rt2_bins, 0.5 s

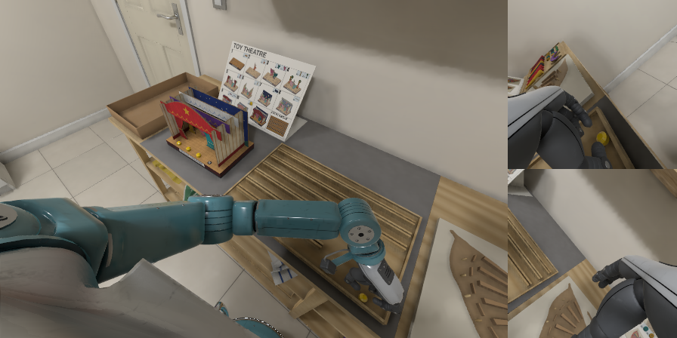R 395 -340 1074, 0 0 -100, 100 0 0, 96, tips 15 -12 123, 21 106 124, 4 106 125. L 346 -148 782, -5 1 -100, 20 98 0, 15, tips 18 -26 107, 17 -69 108, 7 -43 74. Base. Head 28 49. Camera 150 37 1325, 58 31 -76, 47 -88 0

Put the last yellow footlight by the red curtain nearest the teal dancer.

0 128 128 128 128 128 128 0 128 128 128 128 128 128 128 128 128 126 123 109 128 128 128 214 128 128 128 128 128 128 128 128 128 128 128 128 128 128
